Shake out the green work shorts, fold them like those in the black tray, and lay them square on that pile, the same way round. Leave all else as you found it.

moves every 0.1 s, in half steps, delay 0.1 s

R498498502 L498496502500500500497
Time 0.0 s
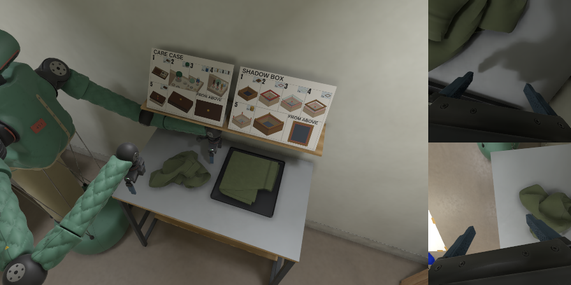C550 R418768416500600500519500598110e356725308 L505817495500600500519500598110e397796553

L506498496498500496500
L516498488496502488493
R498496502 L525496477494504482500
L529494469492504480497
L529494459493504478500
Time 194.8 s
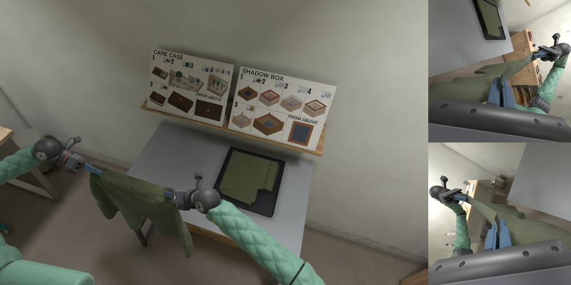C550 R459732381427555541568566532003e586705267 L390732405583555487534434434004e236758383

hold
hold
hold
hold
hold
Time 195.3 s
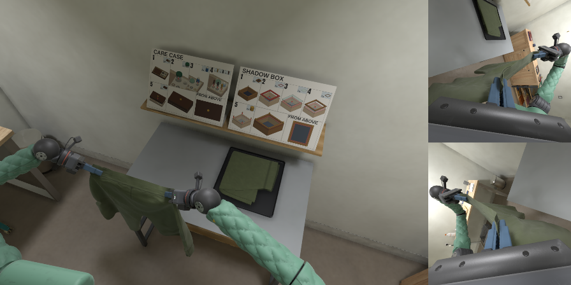C550 R459732381427555541568566532003e586705267 L390732405583555487534434434004e236758383

hold
hold
hold
hold
hold
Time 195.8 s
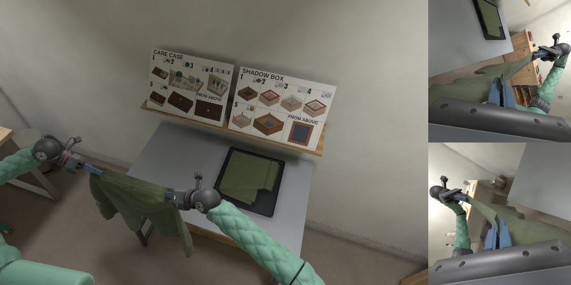C550 R459732381427555541568566532003e586705267 L390732405583555487534434434004e236758383

hold
hold
hold
hold
hold
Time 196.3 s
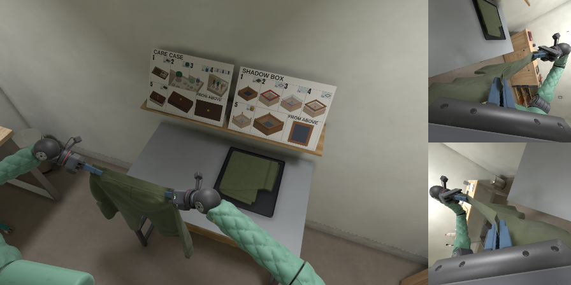C550 R459732381427555541568566532003e586705267 L390732405583555487534434434004e236758383

hold
hold
hold
hold
hold
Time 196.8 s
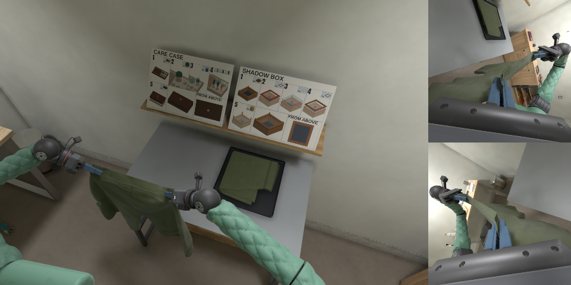C550 R459732381427555541568566532003e586705267 L390732405583555487534434434004e236758383

hold
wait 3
Re506520514
Re510532518
Re512538520
Re510536520
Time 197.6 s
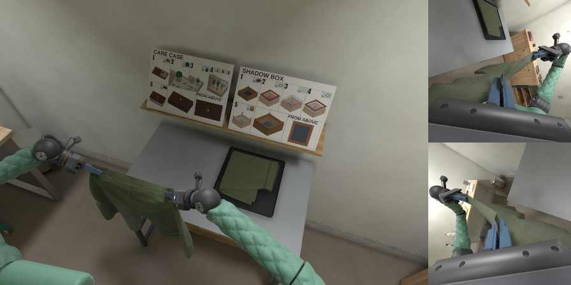C550 R459732381427555541568566532003e587710269 L390732405583555487534434434004e236758383

Re510536518
Re508534518
Re508534518 L496496498
Re508536520
Re508538520
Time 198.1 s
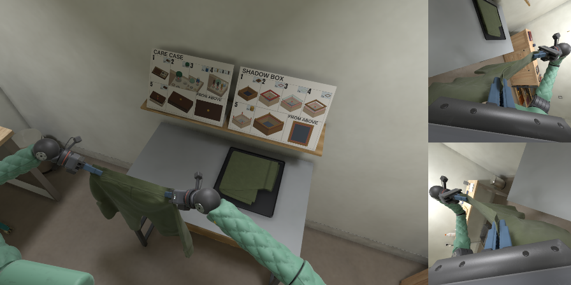C550 R459732381427555541568566532003e589718272 L389732405583555487534434434004e235758383

Re506536520
R504498496e506536518
Re506536518
Re504532518
Re504532518
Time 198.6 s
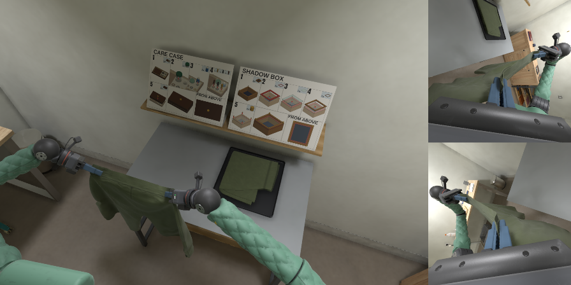C550 R459732381427555541568566532003e591726275 L390732405583555487534434434004e235758383

Re504536520
Re504538520
Re502534520
Re502536520
Re499538524
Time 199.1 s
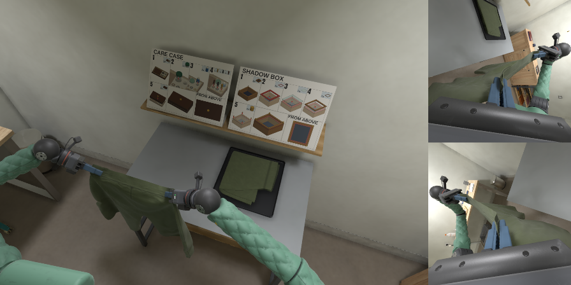C550 R459732381427555541568566532003e591734279 L390732405583555487534434434004e235758383

Re502538520
Re499538522
Re497536522
Re500538520
Re497542524
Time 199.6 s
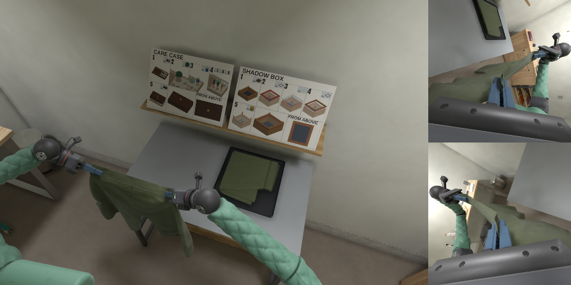C550 R459732381427555541568566532003e592743284 L390732405583555487534434434004e235758383

Re497546526
Re497544526
Re495542526 Le506504506
Re493548528
Re491542528
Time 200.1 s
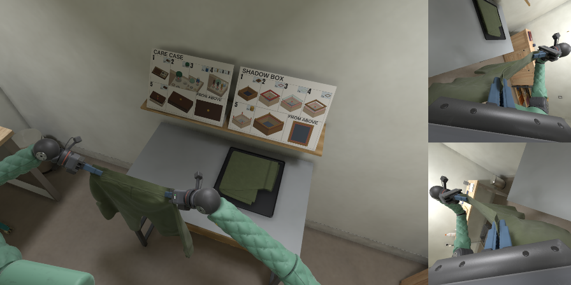C550 R459732381427555541568566532003e591753289 L389732405583555487534434434004e236758383

hold
hold
hold
hold
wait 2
R504506494 L498504498
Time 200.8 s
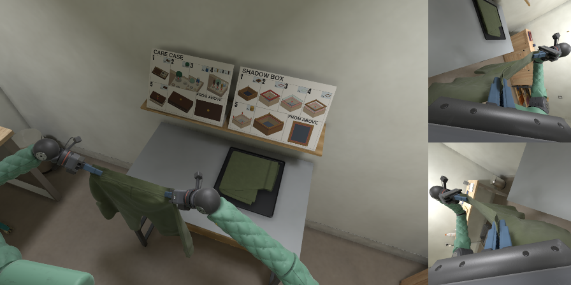C550 R459732381427555541568566532003e590755291 L389732405583555487534434434004e236758383

R506514494 L500514498
R508526494 L500526498
R508536494 L500534498e492506490
R510550494 L500546498e490506486
R510558492 L500554498
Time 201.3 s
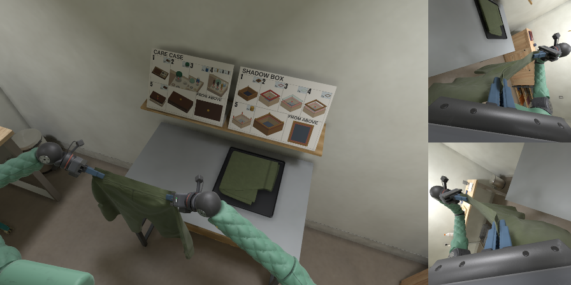C550 R460741381427555541568566532003e591758287 L390742405583555487534433434004e233759380

R512564492 L500562498
R512566494 L500564500
R512564494 L500562500
R512564496 L500562500
R512564494 L500560500
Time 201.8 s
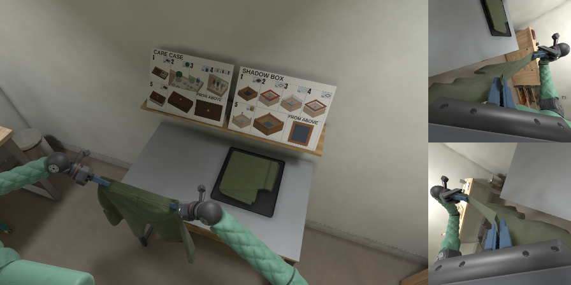C550 R462757381427554541567567532003e592765279 L391757405583555487534433434004e231763376

R512564494 L500562500e492510490
R510564496 L500562502
R510564498 L500562502
R510564498 L500562504
R510564498498502498500e498514484 L500562506500498502500
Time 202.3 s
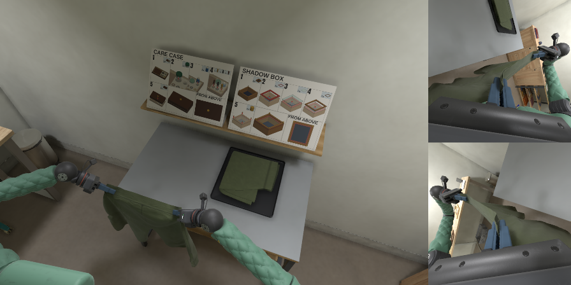C550 R463773381427554541567567532003e591770273 L393774405583555487534433434004e230766373

R510562504492508500500e498512492 L500560510494490504500
R510560510486516500500 L502560516488482508500
R512554516480522500500 L501552522484478512500
R514546518478526501500 L503544524482474514500
R513540522476528501500 L503538526482472514500
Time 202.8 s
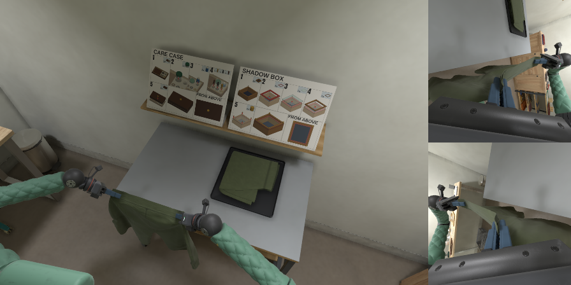C550 R465789386433559544570571511003e591773273 L395789410580559493548429449004e231770374

R515534522476528501500 L503532528482472514500
R515530526476526501500 L505530532480472514500
R519528532476526501500 L507526538480474514500
R523520545480520502500 L511520550486478512500
R527512555488514500500 L513510560492486508500e537516541
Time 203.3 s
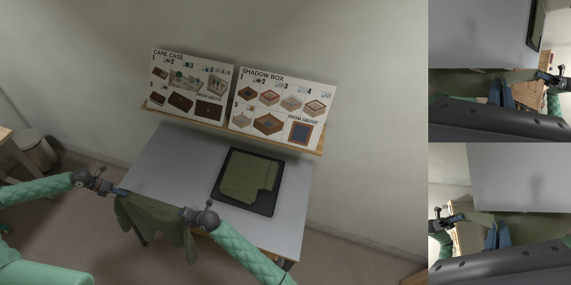C550 R468797395440566545567572484003e589777281 L398797419575566499563428471004e237774381

R527502557e493506538 L515502562496492506500
R529496559498504498500e493504538 L516494564
R529492559e491504540 L516492564
R529492561 L516490564
R529492559 L514488564
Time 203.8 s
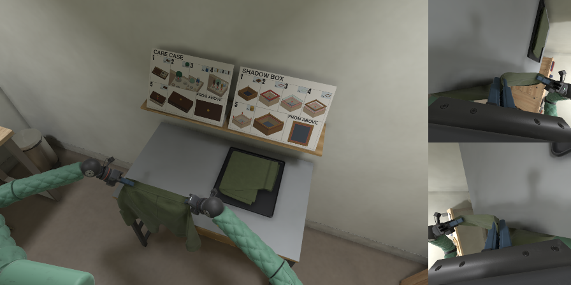C550 R473797410441567545567572482003e587779291 L403797434574567499564428473004e245778390

R527490557 L515486562
R525490549 L513486556
R521488539 L509486546
R519490528 L505488536
R516492518 L501490524
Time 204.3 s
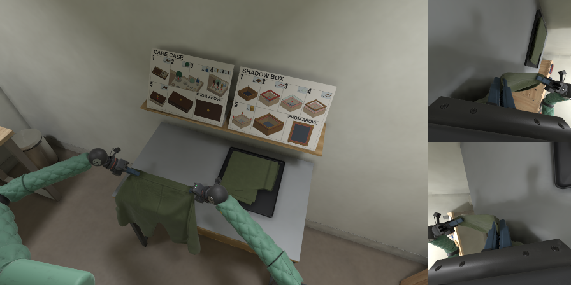C550 R477795423441567545567572482003e585780298 L407795447574567499564428473004e253781396

R510494508 L498492514
L496492506
hold
R508496496
hold
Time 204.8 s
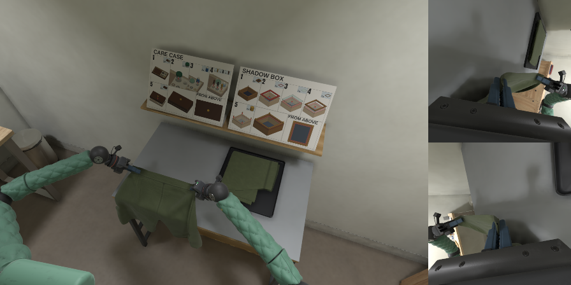C550 R477795424441567545567572482003e585780299 L408795448574567499564428473004e254781397

hold
hold
hold
hold
hold
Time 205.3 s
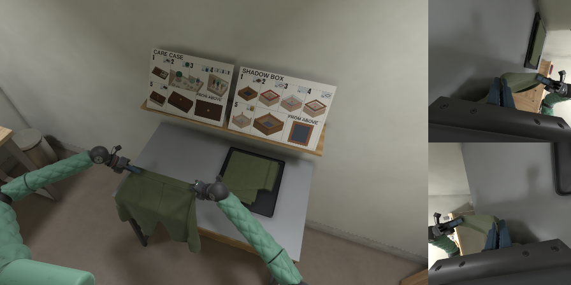C550 R478795424441567545567572482003e585780299 L408795448574567499564428473004e254781397

hold
hold
hold
hold
hold
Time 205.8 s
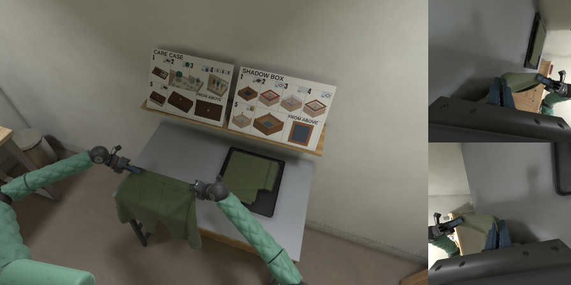C550 R478795424441567545567572482003e585780299 L408795448574567499564428473004e254781397

hold
hold
hold
hold
hold
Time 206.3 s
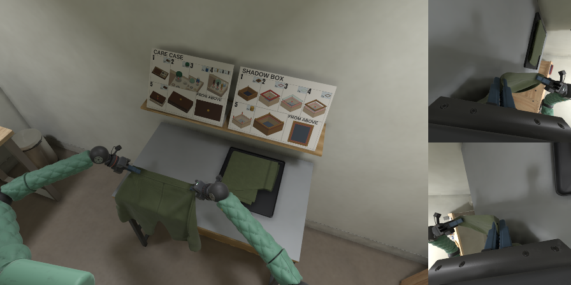C550 R478795424441567545567572482003e585780299 L408795448574567499564428473004e254781397

hold
hold
hold
hold
hold
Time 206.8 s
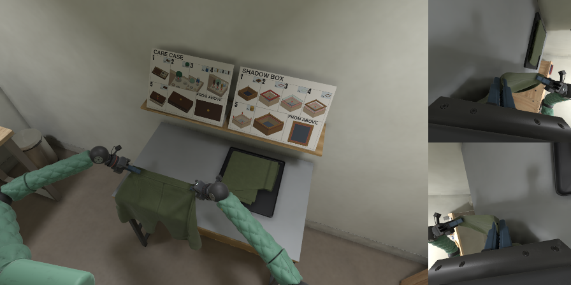C550 R478795424441567545567572482003e585780299 L408795448574567499564428473004e254781397

hold
hold
hold
hold
hold
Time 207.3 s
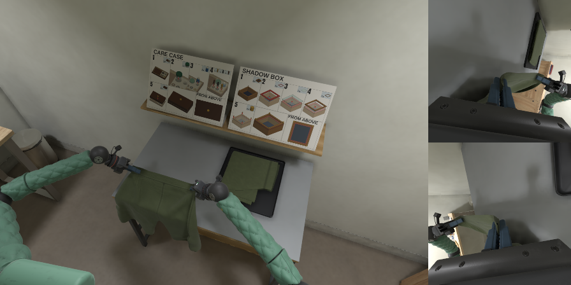C550 R478795424441567545567572482003e585780299 L408795448574567499564428473004e254781397

hold
hold
hold
hold
B501500500
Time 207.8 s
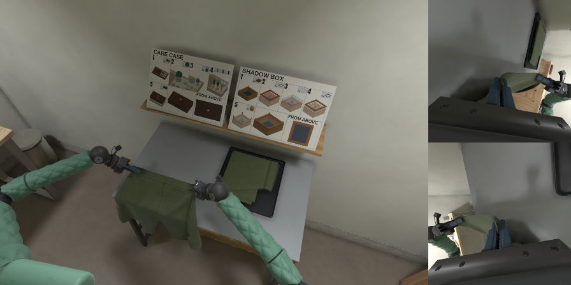C550 R478795424441567545567572482003e585780299 L408795448574567499564428473004e254781397

B506500500
B513500500
R508498498 B520500500
B525500500
B531500500
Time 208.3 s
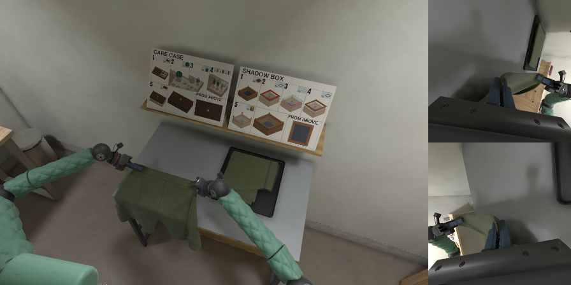C550 R480795432441567545567572482003e587780307 L410795456574567499564428473004e256782404

B534500500
B536500500
B536500500
B536500500
B532500500
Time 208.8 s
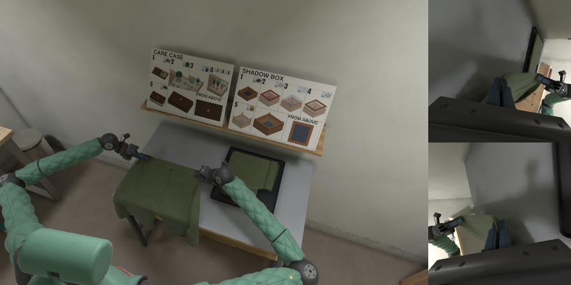C550 R485795448441567545567572482003e592780323 L415795472574567499564428473004e261781421

B528500500
B522500500
B515500500
B508500500
hold
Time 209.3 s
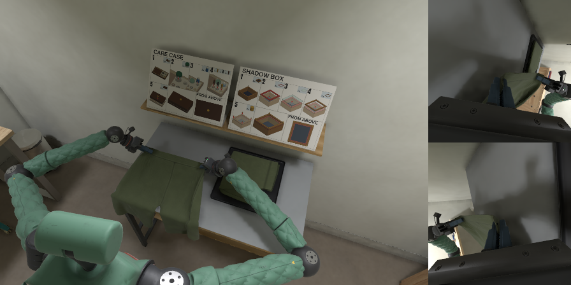C550 R488795457441567545567572482003e596780333 L418795481574567499564428473004e264781431

hold
hold
hold
R500500500500500500500 L500498500500500500500
hold
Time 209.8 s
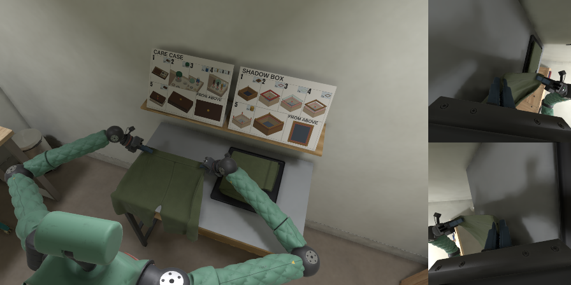C550 R488795457441567545567572482003e595780333 L419795481575567499564428473004e265781431

R502496496
hold
hold
hold
hold
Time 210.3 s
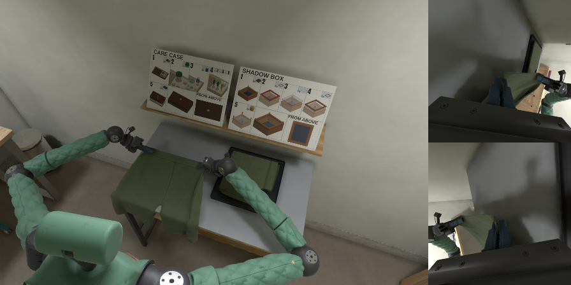C550 R488795457441567545567572483003e595780333 L419795481575567499564428473004e264781431

hold
hold
hold
hold
hold
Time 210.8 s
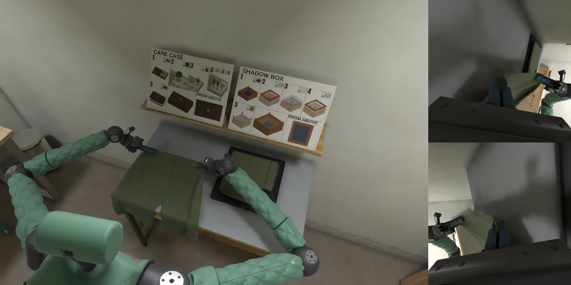C550 R488795457441567545567572483003e595780333 L419795481575567499564428473004e264781431

hold
hold
hold
hold
hold
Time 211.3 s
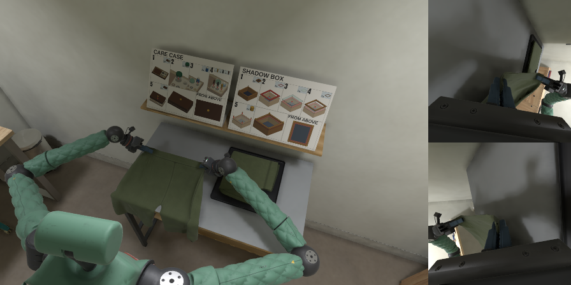C550 R488795457441567545567572483003e595780333 L419795481575567499564428473004e264781431

hold
hold
hold
hold
hold
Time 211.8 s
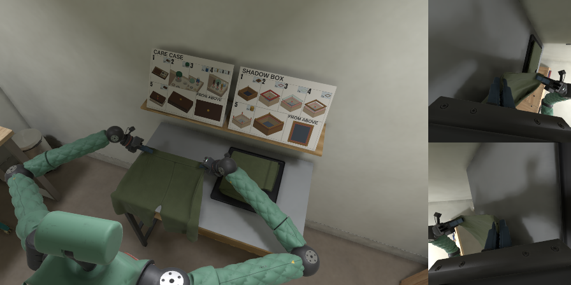C550 R488795457441567545567572483003e595780333 L419795481575567499564428473004e264781431

hold
hold
hold
hold
hold
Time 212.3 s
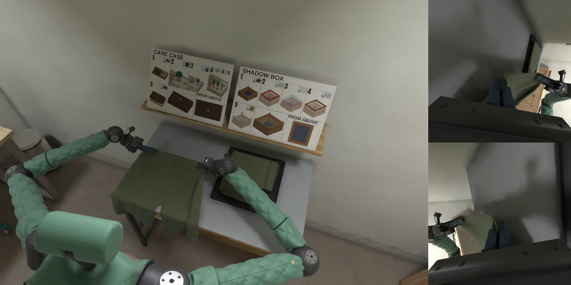C550 R488795457441567545567572483003e595780333 L419795481575567499564428473004e264781431

hold
hold
hold
hold
hold
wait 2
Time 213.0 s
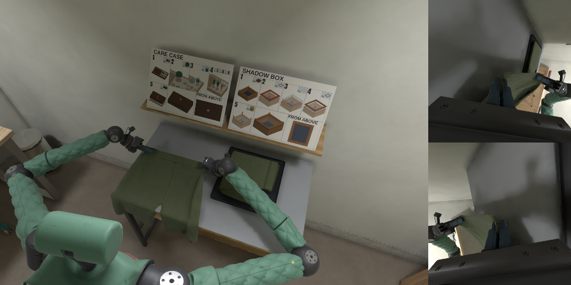C550 R488795457441567545567572483003e595780333 L419795481575567499564428473004e264781431

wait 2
R504498498
R506498502 L500496504
R508498508 L502496512
R512498514 L506498520
R515500522 L507498526
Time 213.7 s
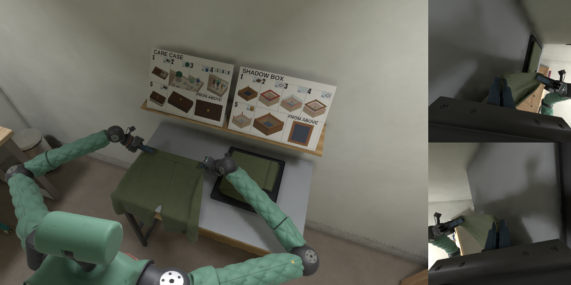C550 R488795459441567545567572483003e595781334 L419795482575567499564428473004e266782432

R519502530498502500500 L509500534500498502500
R521504535 L511502540
R521506539 L513506544
R521508541 L513506544
R521510541 L511506544
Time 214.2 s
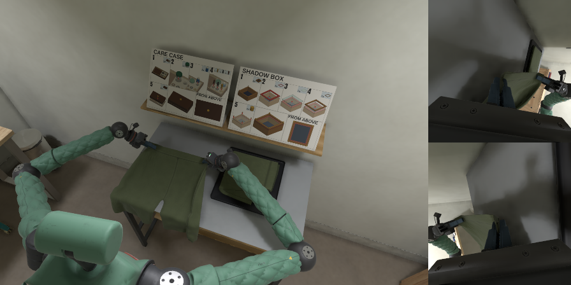C550 R493797469441567545567572482003e593782340 L423797493574567498564428473004e272785436

R519510538 L509508544
R519512536 L511510542e532508521
R521516537 L511512542e532508521
R519518536 L511514542e532510519
R519520536 L511518542
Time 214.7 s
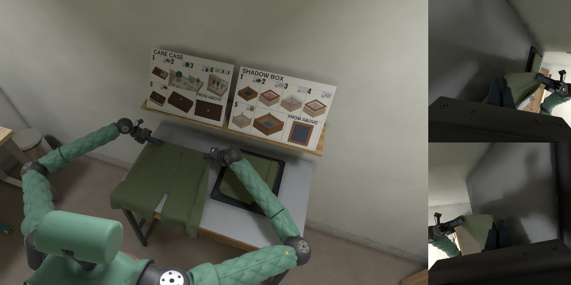C550 R496801479441567545567572482003e590785346 L427801503574567498564428473004e279787440

R519520536 L509518540
R519522536 L509518538
R519520534 L509518540
R519518534 L509518540
R517520534 L509518538
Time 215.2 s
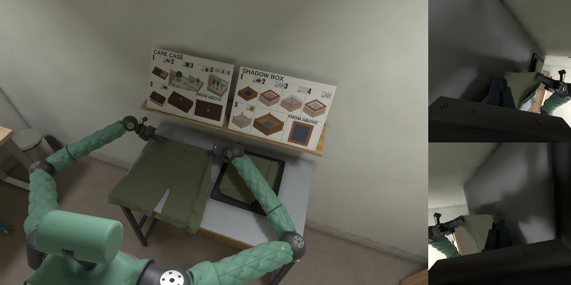C550 R500807490441567545567572482003e586788352 L430807513574567498564428473004e286790444

R519520534 L509518538
R519522534 L509518540
R519522534e481508530 L509518540e538508519
R517522534 L509520540
R517520534 L509518538
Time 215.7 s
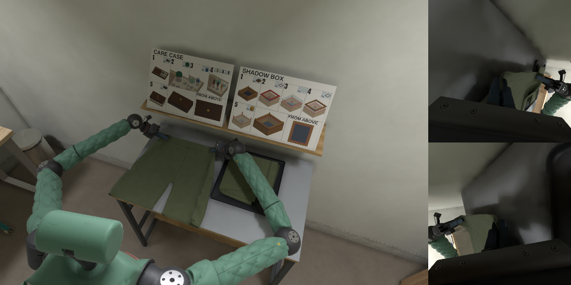C550 R503812498441567545567572482003e583790357 L433812522574567499564428473004e293793447

R515518528 L507516532
R515516522 L505512528
R514512516 L504508520
R510506510 L500504514
R508502504 L498500508
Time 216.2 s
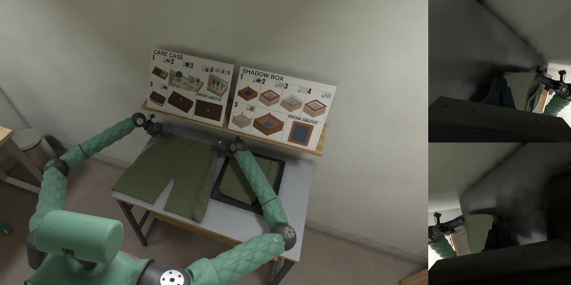C550 R505817505441567545567572482003e580791361 L436817529574567499564428473004e298795449

hold
hold
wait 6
L498494500502498500510
L498492500502498500517
L498492500
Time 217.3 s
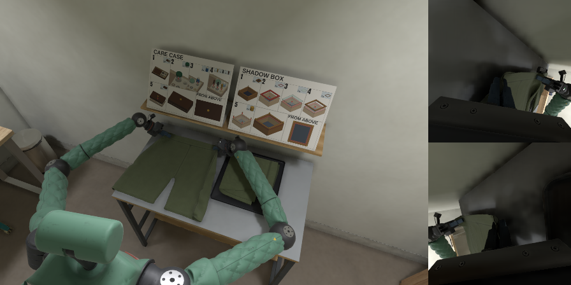C550 R505817506441567545567572482003e580792362 L436818530575567499564428473005e298795449

L500490498
hold
L500494498
R500496498500502500500 L490490502
L480484504
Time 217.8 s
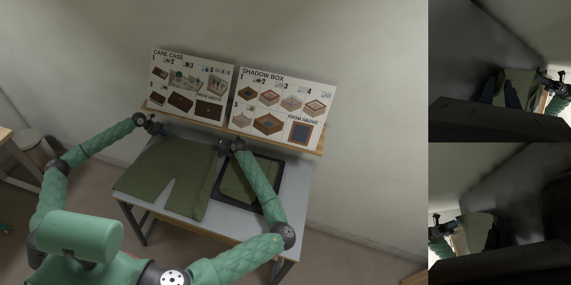C550 R506817506441567545567572481003e580791361 L436817530574567500565428473021e298794449

L476480503
L478480499
L480480500
R500498498 L480482498e498492502
L482482496
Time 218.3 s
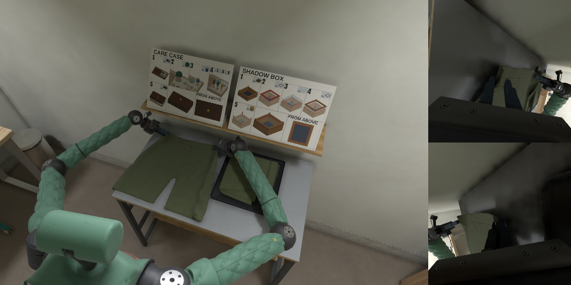C550 R506817506442567546567572481003e580791361 L430812531574567500565428473021e294792448

L482482494500500500503
L484478488
L482476480500500500504
L479472463
L473470445
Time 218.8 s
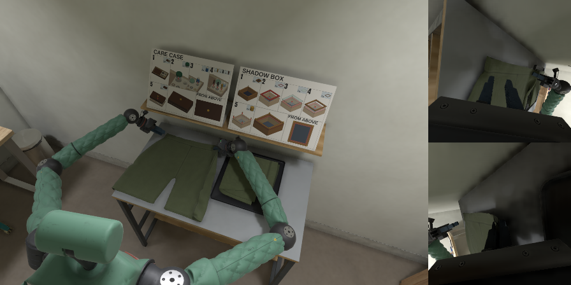C550 R506818506442567546567572481003e580791361 L425807527574567500565428473025e288790445

L470470431
L468472427500500500504e455488475
L470476425e457486475
L472478425e457488473
L474482423e459490471
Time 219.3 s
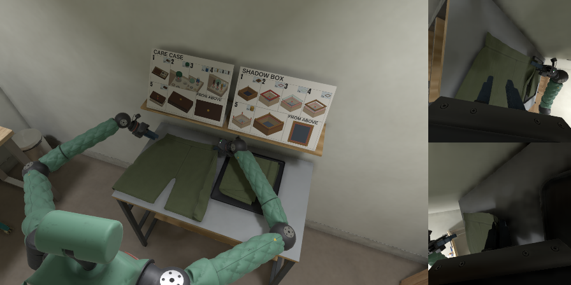C550 R506817506442567546567572481003e580792361 L417801509574567501565429473029e274785437

L476482421498500500503
L484486420498502502500
L492490418
L500490416500502504500
L506490418498502504500
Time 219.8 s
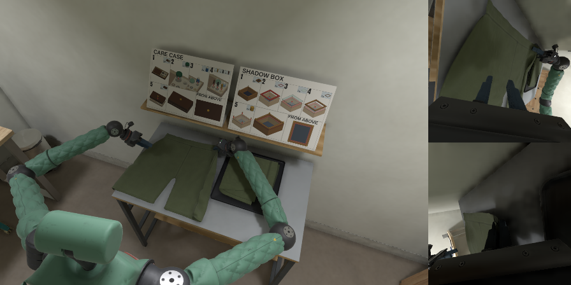C550 R506817506442567546567572481003e580791361 L413799491574568500565429474032e263782429

L512492418498502504500
L516494418498502506503e498494502
L518494416498502506500
L522492417498502506500
L524492417498502506500
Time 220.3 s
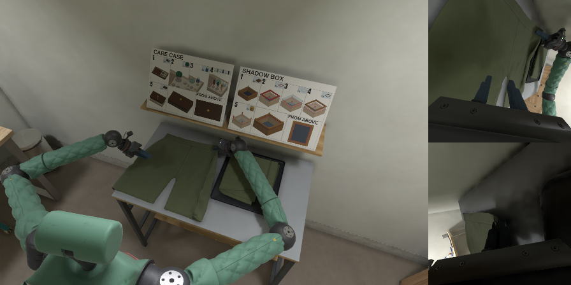C550 R506817506442567546567572481003e580792361 L416798470570571498568432474035e261780428

L526494421498502506500
L528496421498504506500
L530496423498502506500
L534494423500502506500
L538494423500502506500e541510533
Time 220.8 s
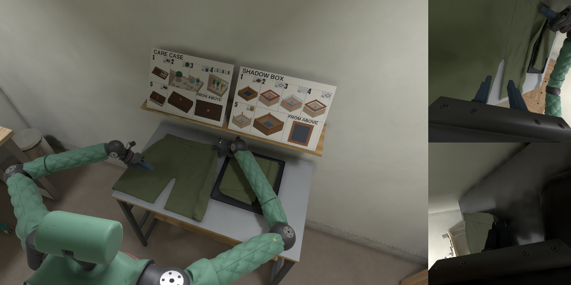C550 R506817506442567546567572481003e580792361 L424797448566575496572435474035e266781432

L540496427498502506500e547508537
L544498429498502506500
L548500431498502504500
L550502433500502504500
L552504435500502506500
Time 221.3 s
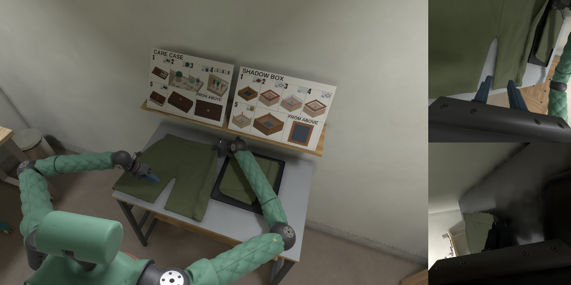C550 R506817506442567546567572481003e580792361 L435797431563578494574438473035e279784442

L554508437500502506500
L555510439498502504500
L557512441498502504500
L559514443500502504500
L561516447500502504500
